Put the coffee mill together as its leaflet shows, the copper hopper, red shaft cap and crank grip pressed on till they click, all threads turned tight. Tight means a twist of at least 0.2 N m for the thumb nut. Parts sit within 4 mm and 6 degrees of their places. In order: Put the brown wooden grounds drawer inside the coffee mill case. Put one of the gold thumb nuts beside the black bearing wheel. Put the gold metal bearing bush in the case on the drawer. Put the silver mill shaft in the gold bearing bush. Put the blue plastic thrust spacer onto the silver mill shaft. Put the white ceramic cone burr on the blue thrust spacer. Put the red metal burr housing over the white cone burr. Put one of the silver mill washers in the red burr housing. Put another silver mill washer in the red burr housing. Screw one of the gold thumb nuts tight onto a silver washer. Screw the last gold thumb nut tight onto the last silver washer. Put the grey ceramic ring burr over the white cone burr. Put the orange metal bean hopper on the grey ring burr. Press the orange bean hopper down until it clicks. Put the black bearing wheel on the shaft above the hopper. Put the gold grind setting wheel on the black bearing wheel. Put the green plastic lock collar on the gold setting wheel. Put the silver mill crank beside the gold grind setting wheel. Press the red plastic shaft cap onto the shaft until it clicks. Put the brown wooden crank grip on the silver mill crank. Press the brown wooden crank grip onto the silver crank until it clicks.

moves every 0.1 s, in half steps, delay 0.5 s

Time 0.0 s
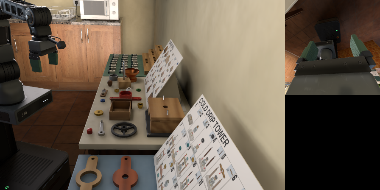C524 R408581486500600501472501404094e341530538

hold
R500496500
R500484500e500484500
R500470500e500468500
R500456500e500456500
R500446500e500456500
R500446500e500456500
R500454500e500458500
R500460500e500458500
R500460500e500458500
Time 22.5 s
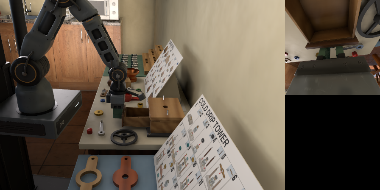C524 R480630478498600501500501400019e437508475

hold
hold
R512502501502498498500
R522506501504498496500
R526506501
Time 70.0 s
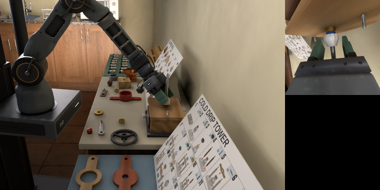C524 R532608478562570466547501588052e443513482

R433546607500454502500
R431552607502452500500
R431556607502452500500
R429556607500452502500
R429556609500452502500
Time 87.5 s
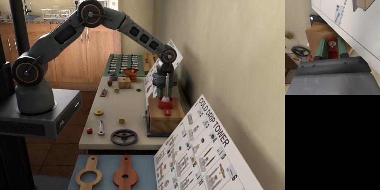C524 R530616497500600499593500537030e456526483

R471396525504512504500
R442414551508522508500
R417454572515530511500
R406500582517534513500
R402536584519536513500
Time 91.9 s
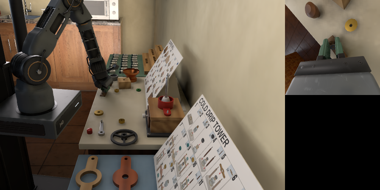C524 R455634561509584553583523449018e429514508

R563446427488514503500
R568442419486514505500
R572440413486516505500
R574440411484516505500
R574438411484516505500
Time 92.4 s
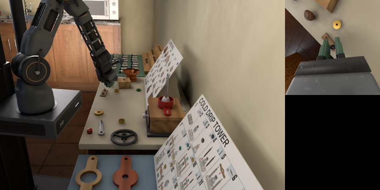C524 R463622552510587549580522444018e425507497

R574438411484516507500
R574438409484516507500
R574438411484516507500
R574436411486516507500
R574436411486514507500
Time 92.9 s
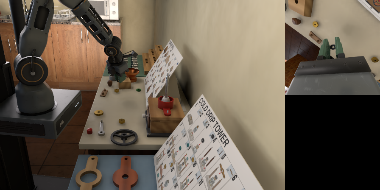C524 R480607531513592537571518432018e420502484

R574436411486514509500
R572438413486514509500
R572438413486514509500
R574438411486514509500
R576452409486514509500
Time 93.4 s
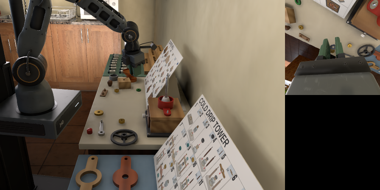C524 R499591508512596524559512420018e421502478

R576474409486514509500
R566524419488512509500
R555574433490510506500
R540610456494506504500
R525622473496504502500
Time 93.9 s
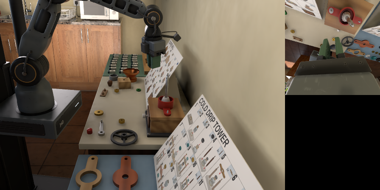C524 R519575485507599511548506412018e433506474

R513622487
R506610494
R502584498
R500556500
R500528502
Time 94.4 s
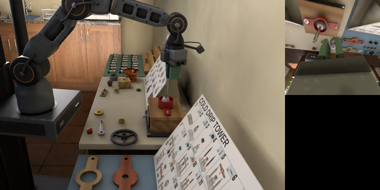C524 R534584466500600501538500408018e451519469

hold
R500500502
hold
hold
R494502496496500494500
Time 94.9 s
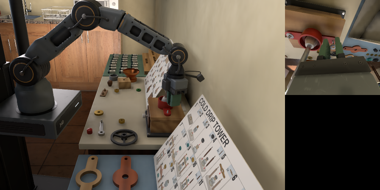C524 R536608464500600500538500407018e458526468

R488504495491500488500
R490508496491500488500
R496512498
R500516500498500498500
R498518500
R498520500
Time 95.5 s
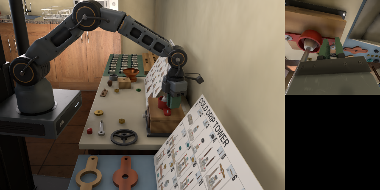C524 R536609464501600499537498407018e457526468

R500520500
R500514500
R500504500
hold
hold
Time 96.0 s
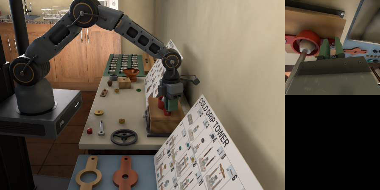C524 R534613463507600495537492407018e456524469

R500502500500500500512
hold
hold
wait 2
R500502502
R500490502
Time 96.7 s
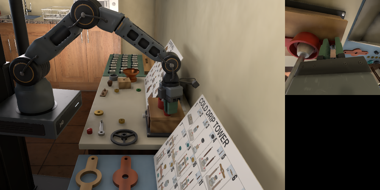C524 R534615463507600495537493407018e456525469

R500468502
R500432500500500500516
R500398500
R498378502
R494368504
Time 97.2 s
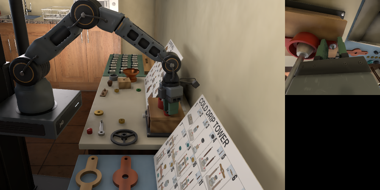C524 R534615463507600495537493407030e456525469

R487372513502496502500
R473384525502492504500
R453438534502488506500
R432516537502488506500
R417580532504490506500
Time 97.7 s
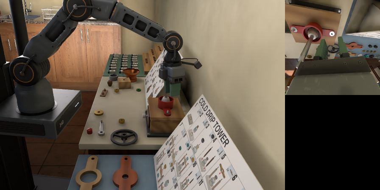C524 R534593463507600495537493408037e450519470

R413602526502492504500
R415606522502494504500
R417608520502494504500
R419608518502494502500
R419606518502494502500
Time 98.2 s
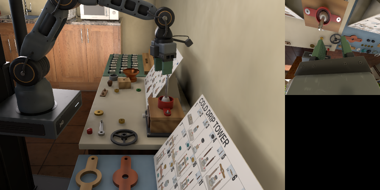C524 R522579471504600497545496411046e439510472

R421604516502496502500
R427598515500496502500
R439582513500496502500
R454558508
R474534503502498502500
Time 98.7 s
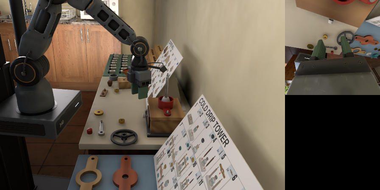C524 R500607476502600499550498413046e432506473

hold
hold
hold
R500500500
R500504500
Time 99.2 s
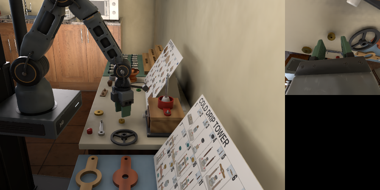C524 R485628478500600500553499415046e436508475

R500520500
R500536502
R500540502
R500534500500500500460
R500520500500500500460
R500508500500500500460
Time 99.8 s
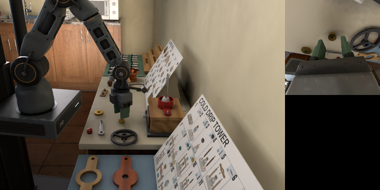C524 R484629479500600500553500415046e437509475

hold
R498500500500500500461
hold
hold
hold
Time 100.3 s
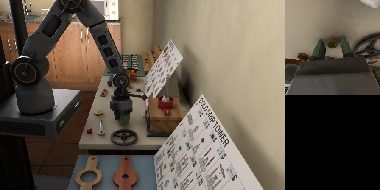C524 R484637479500600500553500415044e443513475

hold
R500480500
R500454502500498500500
R498420506500494500500
R499400514500488500500
R519396527500482500500
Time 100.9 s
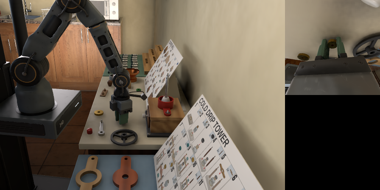C524 R484637479500600500553500415024e443513475

R548408536500478500500
R584434540500478502500
R608460539500480500500
R622482537500482500500
R624490535500484500500
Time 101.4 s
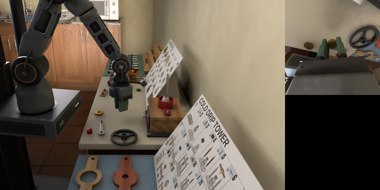C524 R484620481500600500558500418024e431506475

R619494531500488500500
R607496527500490498500
R581498520500492498500
R553500514500494498500
R526502507
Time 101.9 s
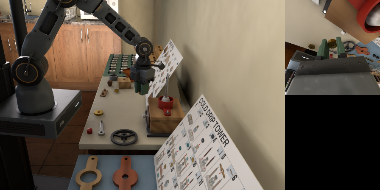C524 R508607491499600500572501430024e436509479

hold
hold
R500498500
R500500500
R500512500
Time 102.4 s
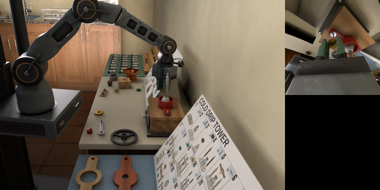C524 R529606497499600500577500436024e453522482

R500524500
R502530498
R500528498502508500500
R500518500502546500500
R500506500500588500500
R500502500500612500500
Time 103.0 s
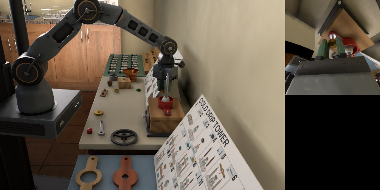C524 R529608497500600500577500436024e454523482

R500502500500610500500
R500502500500572500500
hold
hold
hold
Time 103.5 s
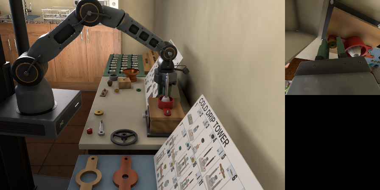C524 R530612497500600500544500410024e455524483

R500502500500500500510
R500502500500500500506
hold
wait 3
R500500496
R500502490
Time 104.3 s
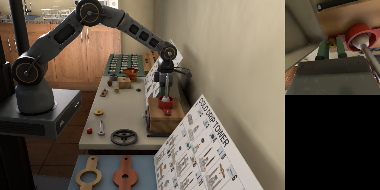C524 R530613497500600500503500400024e455524483

R512502489
R534502494
R542502502
R527502513
R483500517
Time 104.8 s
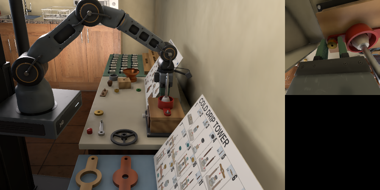C524 R530613496500600500503500400030e456524482

R432500511
R422498497
R451498488
R511500483
R568502489
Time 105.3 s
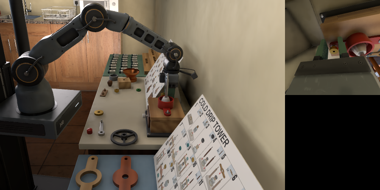C524 R535613498499600501503501400030e459529483

R576500503
R547500512
R489500517
R435500513
R422500497
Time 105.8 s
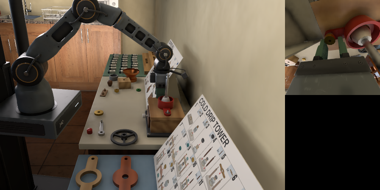C524 R527613496500600501504501400032e453522482

R451498486
R509500484
R566500489
R578500503
R549502514
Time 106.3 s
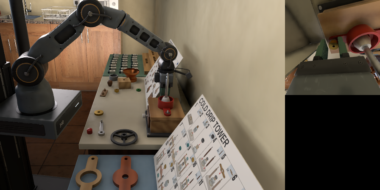C524 R528613497500600500503500400031e456525483

R489500517
R432500511
R422498497
R451498486
R511500483
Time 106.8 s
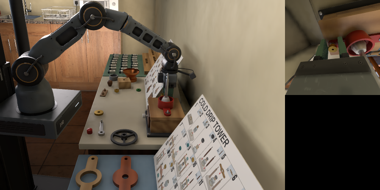C524 R535613497499600501504501400030e458527482

R566500489
R578500503
R547500514
R489500517
R434500511
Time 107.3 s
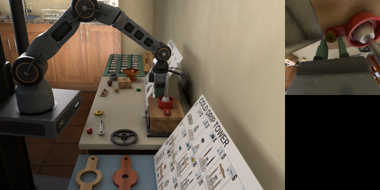C524 R524613496500600500503500400031e452521482

R422500497
R451498486
R511500483
R568500489
R578500501
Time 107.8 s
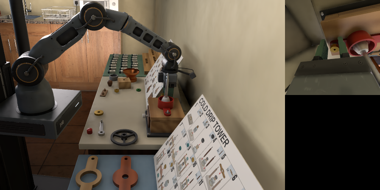C524 R533613497500600500503500400032e458528483

R549502512
R489500517
R433500513
R422498499
R451498486
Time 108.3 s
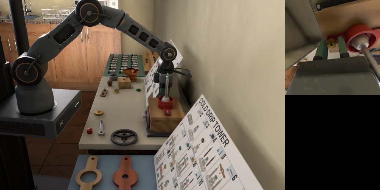C524 R532613496499600501504501400031e456525482

R511500483
R566500489
R578500503
R549500512
R491500516
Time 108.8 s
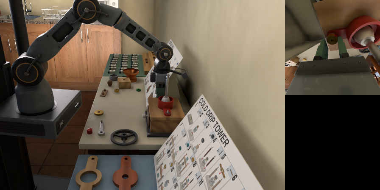C524 R524613497500600500503500400030e453522483

R432500511
R422500497
R451498486
R509500486
R566500491
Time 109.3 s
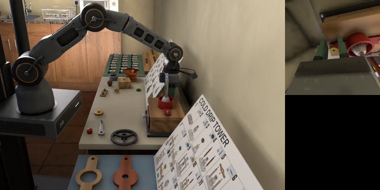C524 R535613497499600501503501400030e459529483

R578500503
R549502512
R489500517
R433500513
R422500497
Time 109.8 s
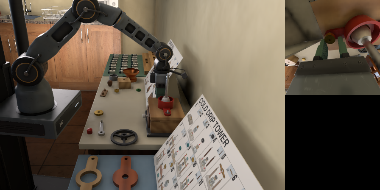C524 R527613496500600501504501400032e453522482

R449498486
R507500484
R566500489
R582502502
R553502512
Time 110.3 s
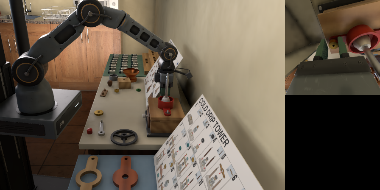C524 R528613497500600500503500400031e456525483

R503500516
R466498511
R458500502
R472498497
R490500496500500502469
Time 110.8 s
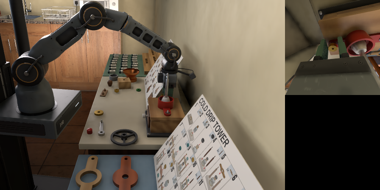C524 R535613497499600501504501400030e458528482

hold
hold
R500500498
R500500500
hold
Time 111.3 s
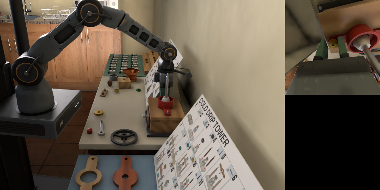C524 R530613497500600500504500400030e456525483

R500500500500504500500
R500500500500516500500
R500500500500528500500
R500500500500522500500
hold
hold
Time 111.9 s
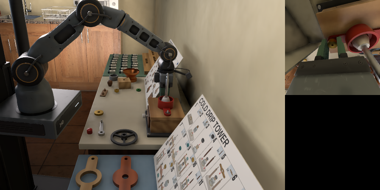C524 R530613497499600500504500400026e456525483

R500500500500508500500
R500500500500516500500
R500500500500520500500
R500500500500520500500
R500500500500520500500
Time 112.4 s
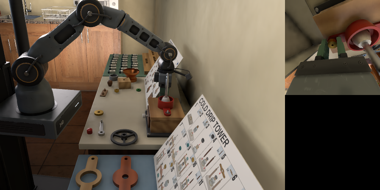C524 R530613497499600500490500401025e456525483

R500500500500520500500
R500500500500498500500
hold
hold
hold
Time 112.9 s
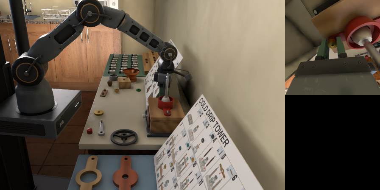C524 R530613497499600500478500402025e456525483

hold
R500500500500502500500
R500500500500506500500
R500500500500508500500
hold
hold
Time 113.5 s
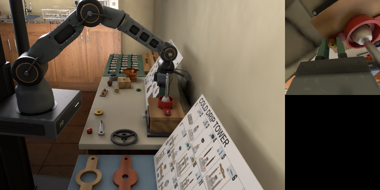C524 R530613497499600500475500403024e456525483

R500500500500502500510
R500500500500502500509
hold
hold
R500496500
R498480500
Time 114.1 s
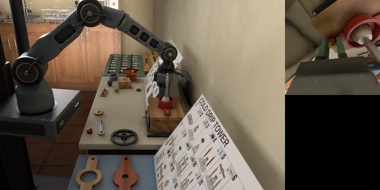C524 R530613497499600500473500404024e456525483

R492460502500498500513
R467446513500492500500
R437444525500482500500
R410460536500474500500
R394480545500468500500
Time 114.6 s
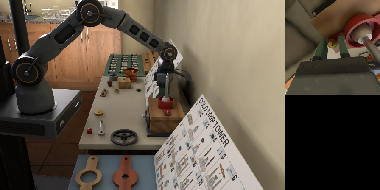C524 R530613497499600500472500404033e456525483

R388498553500466500500
R391508559500464500500
R399520567500462502500
R407528576500462502500
R418534586500460502500
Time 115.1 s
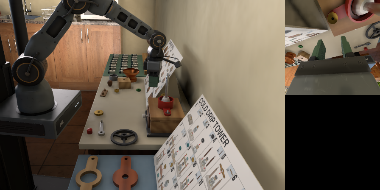C524 R515601502500600500485500401046e444514483

R426540593500460500500
R436548597500460500500
R444554601500460500500
R456558602502462502500
R465558604502462502500
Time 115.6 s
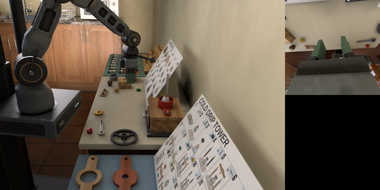C524 R489605519500600500518500402046e428506487

R472558599502466500500
R478552587502470500500
R485542567502478500500
R492528544500486500500
R497514522500492500500
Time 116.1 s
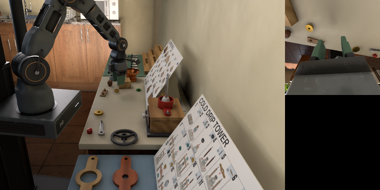C524 R474618544500600499551500414046e428510499

R500504508
hold
hold
R502520502
R502538502502502500500
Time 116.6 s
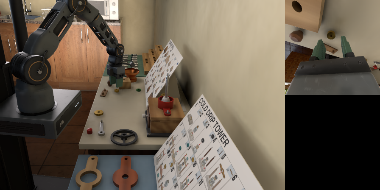C524 R469629561500600499567499426046e431519513

R502544502
R500534500500500500460
R500520500500500500460
R500508500500500500460
hold
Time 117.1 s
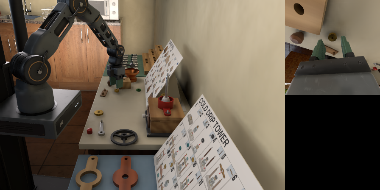C524 R470631562500600500568500426046e432520515

hold
R500500500500500500461
hold
hold
hold
